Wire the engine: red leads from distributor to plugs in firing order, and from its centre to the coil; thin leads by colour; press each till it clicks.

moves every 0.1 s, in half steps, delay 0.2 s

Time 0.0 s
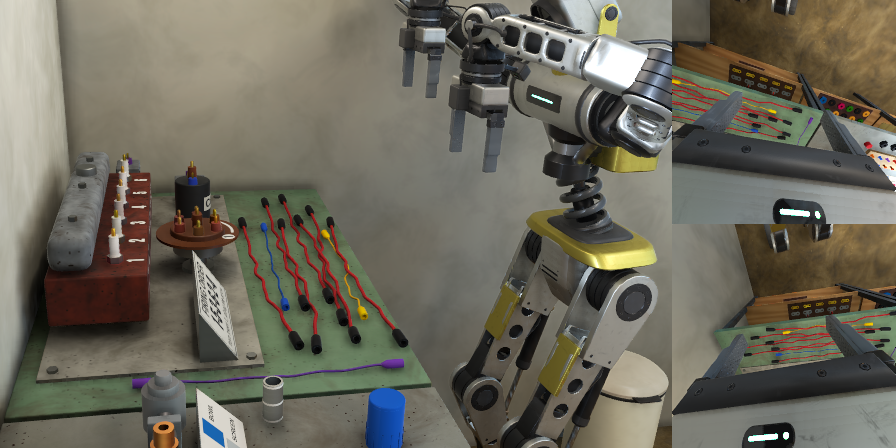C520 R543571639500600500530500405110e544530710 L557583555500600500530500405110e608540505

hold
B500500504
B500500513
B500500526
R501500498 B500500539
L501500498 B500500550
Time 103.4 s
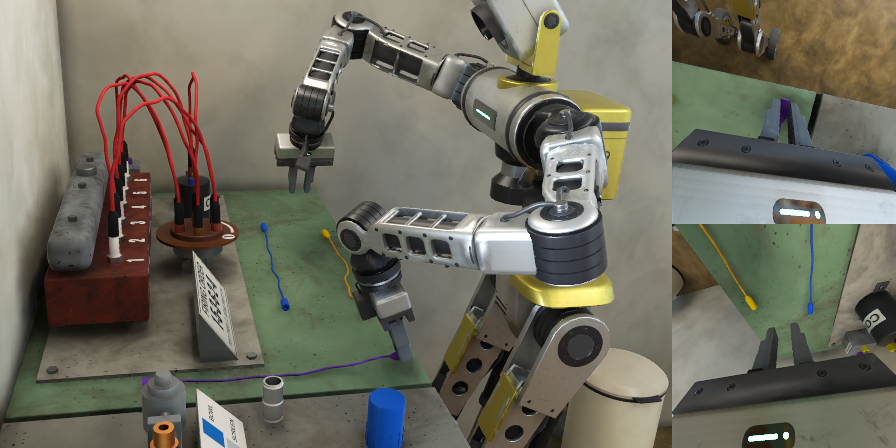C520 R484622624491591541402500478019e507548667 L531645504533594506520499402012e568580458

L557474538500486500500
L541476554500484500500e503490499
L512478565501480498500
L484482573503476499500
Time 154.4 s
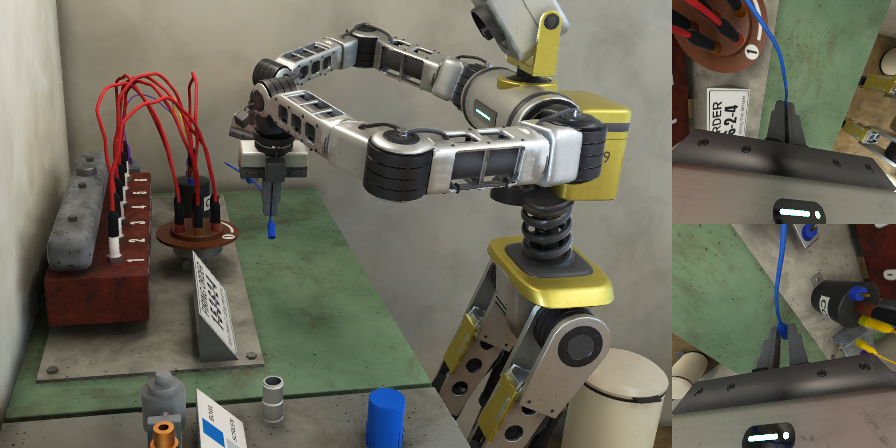C520 R457619630479598500404479521012e516556685 L473613567494596526598501520002e522570497

R471494473468516513500 L477482524532498506500
R470498471468516513500 L477484526530498506500
R470498471467516510500 L478486528530500506500
R469502473467516510500 L477488532532500506500
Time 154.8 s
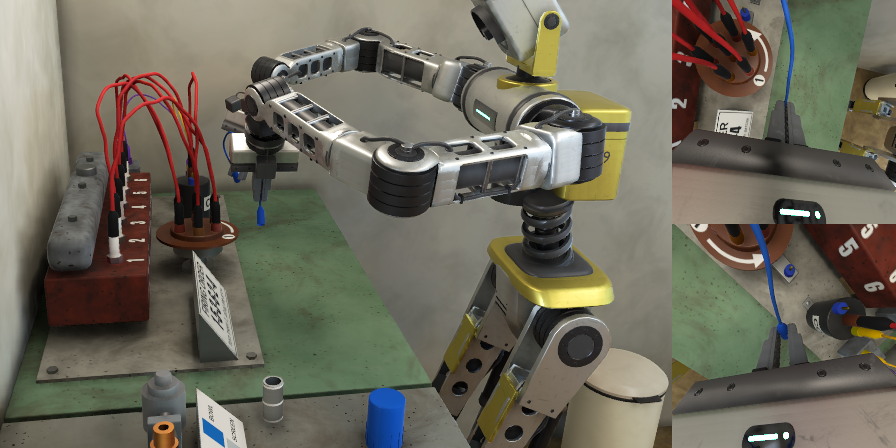C520 R451617624470593480410479538012e518559688 L468608572490587547598500520002e523574495

R469506473469516511500 L476488534532500506500
R470508471469516511500 L476490534530500506500
R472510472466518512500 L477492537530498506500
R471512473466518512500 L478490539532498506500
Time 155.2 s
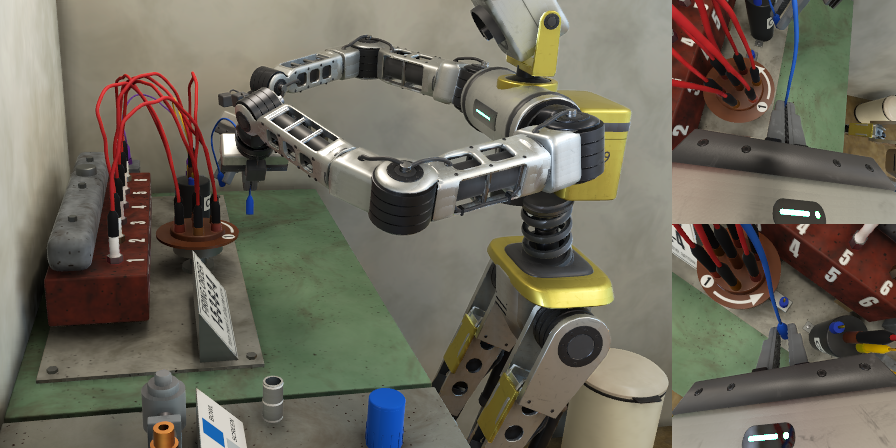C520 R444617618459583462417483554012e518564689 L463605578486574566598500520002e523581495

R471514473469516511500 L478490539531500508500
R471514473471516511500 L480492540529500508500
R474514477472514509500e496520494 L483492539526498504500
R482512484478510508500e496514494 L488492530520498503500
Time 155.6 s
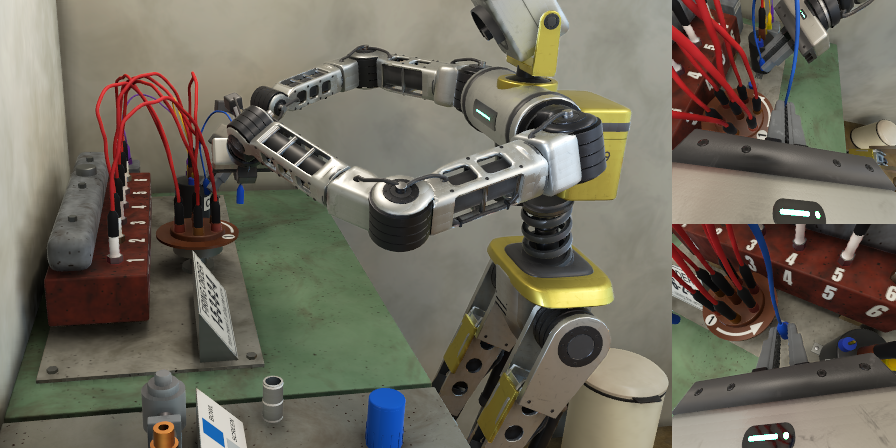C520 R438620612447568450426492567012e518569689 L458603587483556581598500521002e523588499

R489508488486506504500 L491496520514500503500
R496504494493504502500
R498500499
hold
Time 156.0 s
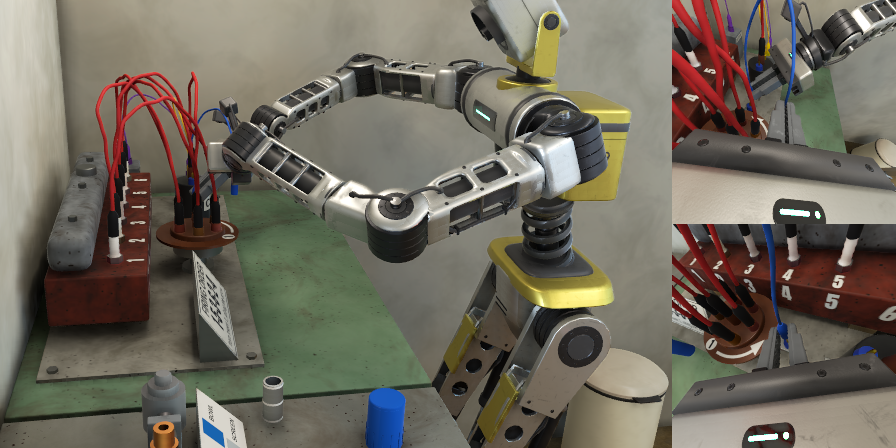C520 R434622608439556444432500574012e517573688 L455601593481542589598499521002e523594503

hold
hold
hold
R500510500
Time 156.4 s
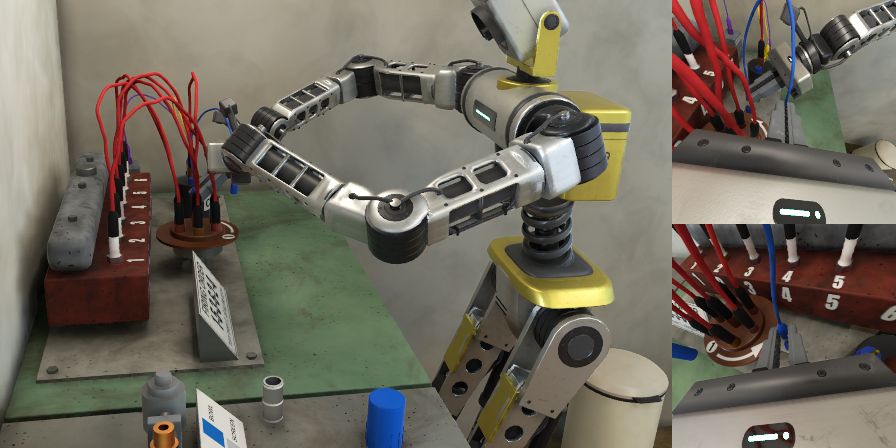C520 R433622608439556444433500574012e517573688 L455602594481541589598500521002e523594504

R500520500
R500530500498500499500
R499534497
R501536498
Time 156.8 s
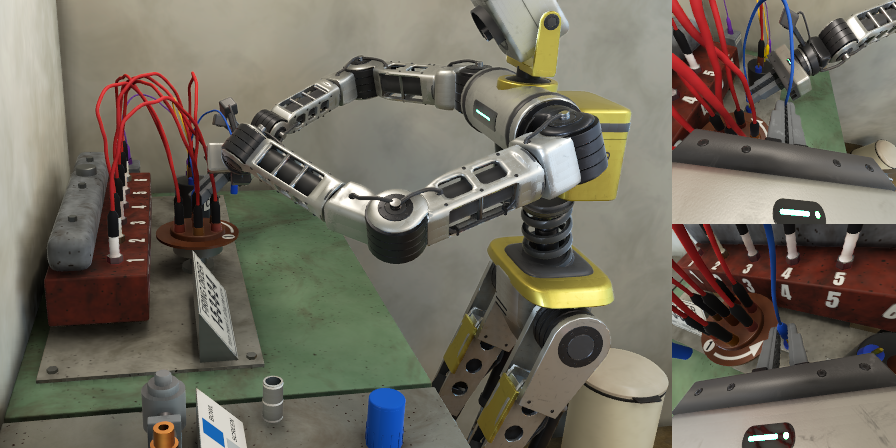C520 R433625608439556444433500574012e517575687 L455602594481541589598499521002e523594504

R500534500
R500540500
R500538500
R500532500
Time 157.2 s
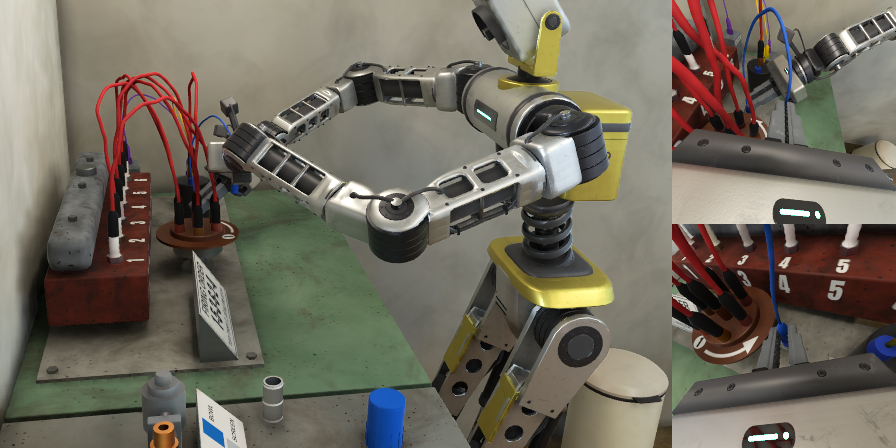C520 R433630608438554443433501574012e517578687 L456601594481541589598500521002e523594504

R500532500504500495500 L496502501
hold
hold
R500524500
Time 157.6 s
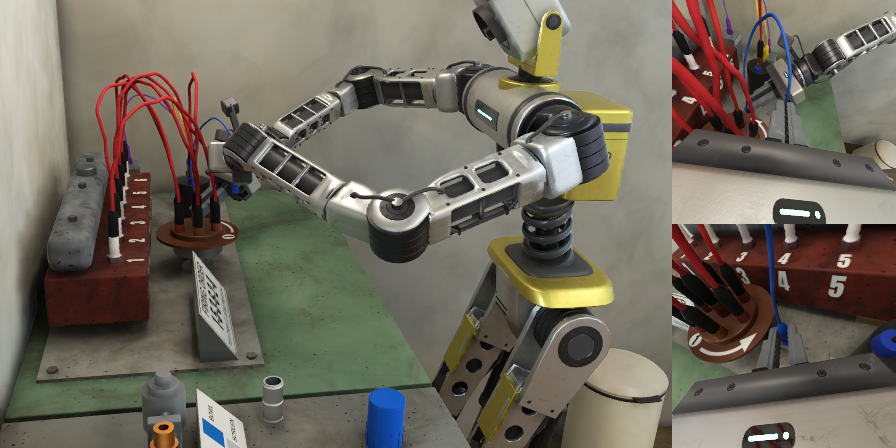C520 R433631608437552442433501574012e517579687 L456601594481541589598500521002e523594504

R500514500
R500506500
R500498500
R501496498
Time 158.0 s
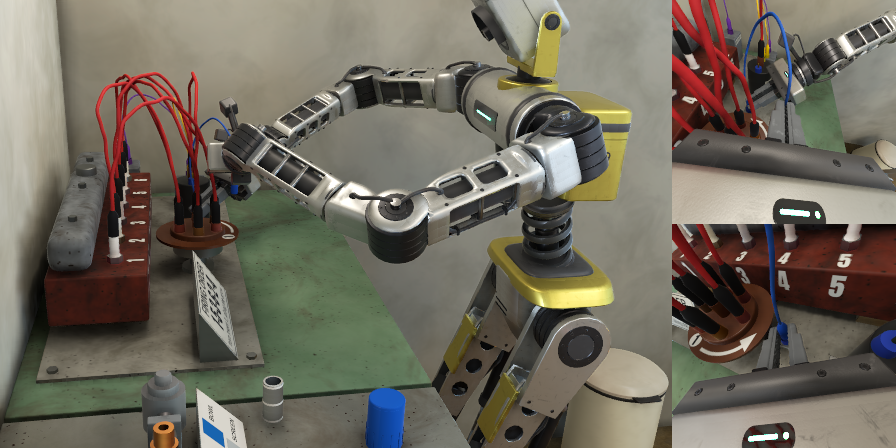C520 R433631608438553443433501574012e517579687 L455601594481541589598500521002e523594504

hold
hold
R500496500500500500518
hold
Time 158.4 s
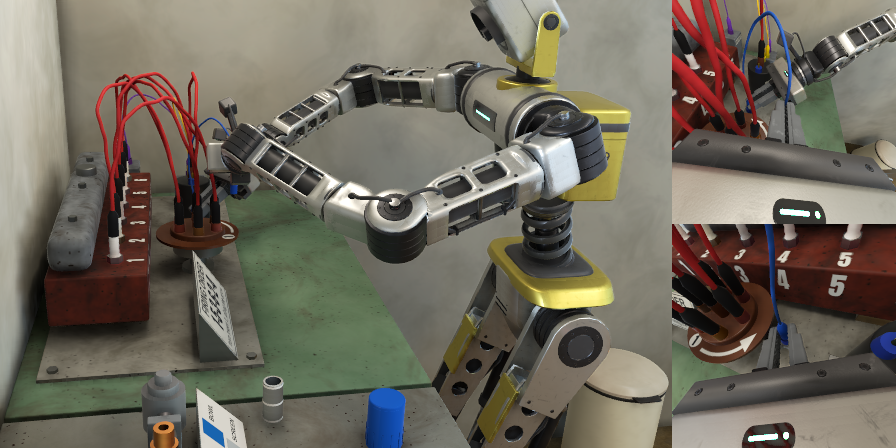C520 R433631608439555444433501574012e517578687 L455601594481541589598499521002e523594504

hold
hold
R503500503
R508494507
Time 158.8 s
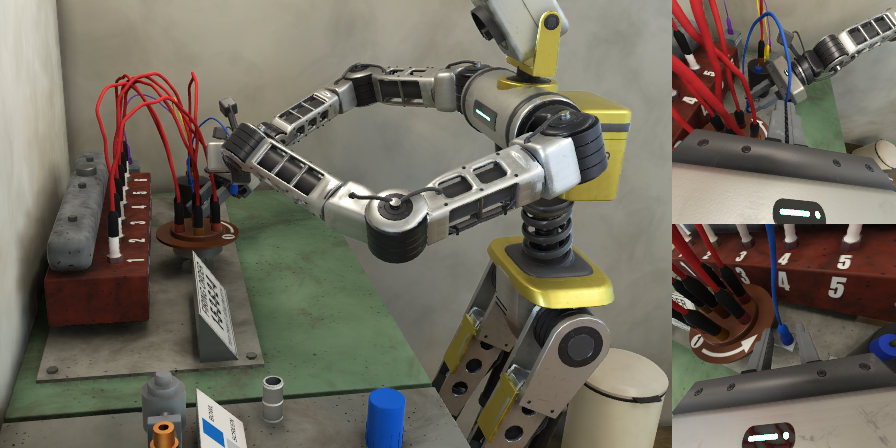C520 R433630608439555444433501574030e517578687 L455601594481541589598500521002e523594504

R520486511500502500500
R535478514502508501500
R553472511504516501500
R565464503503524503500
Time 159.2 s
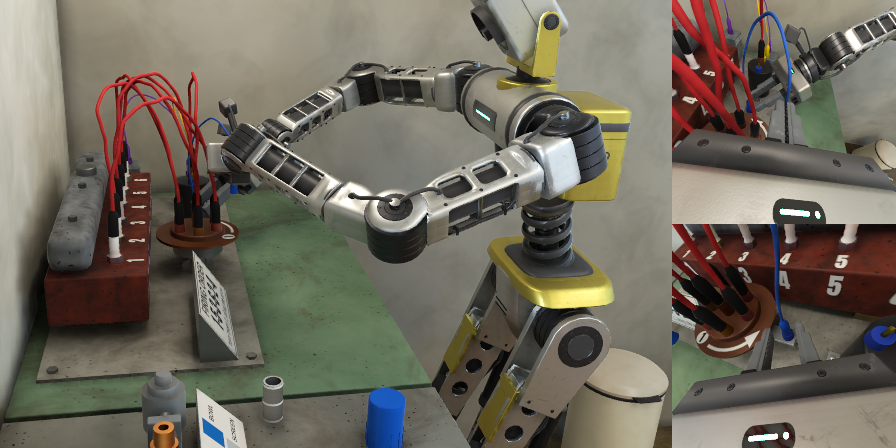C520 R437628609438555445434501575030e518578689 L455601594481541589598499521002e523594504

R570456492503530505500e523514518
R571450484503532505500e504504501
R564446473503534505500
R554448463501536503500
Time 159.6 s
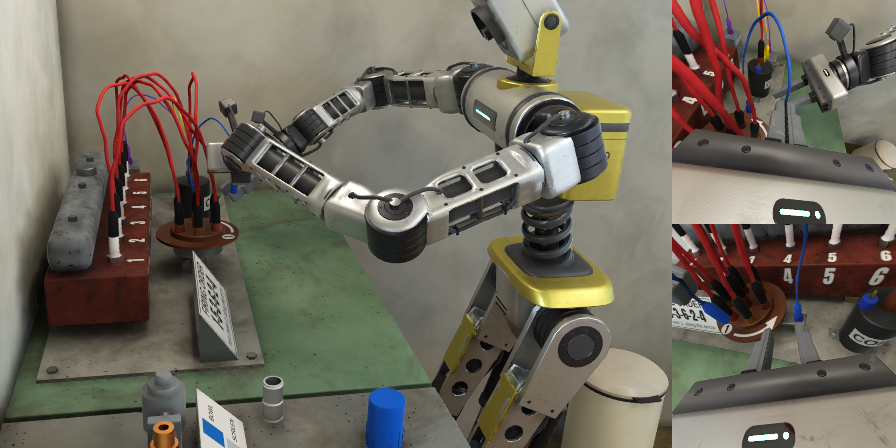C520 R451620609427555459449497586030e525581695 L455601594481541589598499521002e523594504

R538456456501534503500
R521468450501534503500
R501482452502530501500
R484496461502522501500
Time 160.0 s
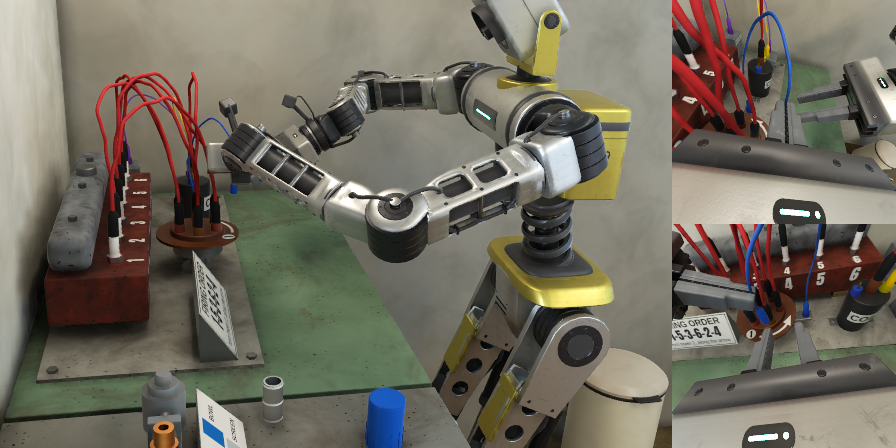C520 R462609601418553479473495596030e518583687 L455602594481541589598500521002e523594504

R473508474500514500500e474502451
R468516487e488500473
R470516494
R480512497
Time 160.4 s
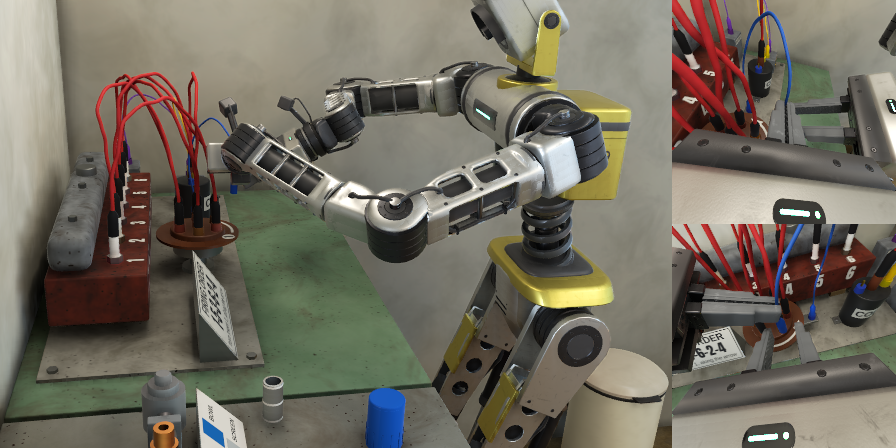C520 R458609594415553492488495599030e508585671 L455601594481541589598500521002e523594504

R490508499
R496504499
hold
hold
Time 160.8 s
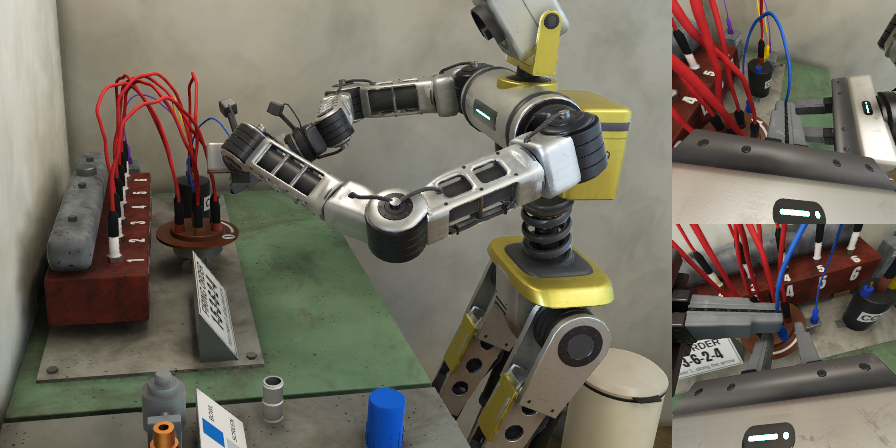C520 R454611593415553492488495599030e507585670 L455601594481541589598500521002e523594504

R500500500500500500470
hold
hold
hold
hold
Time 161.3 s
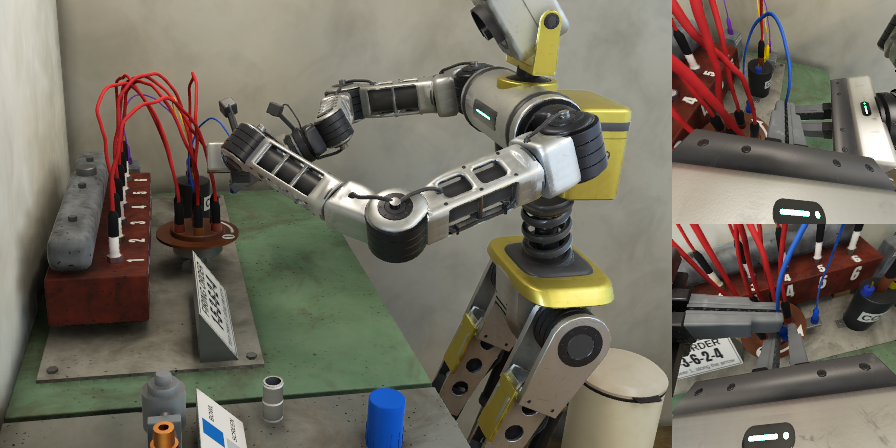C520 R454611593415553492487495599013e507585670 L455601594481541589598500521002e523594504

hold
L500500500500500500521
hold
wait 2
L500498494
